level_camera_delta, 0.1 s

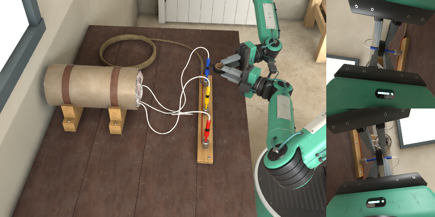R 217 866 1070, -90 2 -43, -1 -100 -1, 16. L 217 867 1029, -83 -1 56, -1 100 0, 16. Base. Camera 968, -1 72 70, 100 1 0

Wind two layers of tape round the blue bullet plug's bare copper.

R501499499499500501518 L500501500500500500484 B500500500
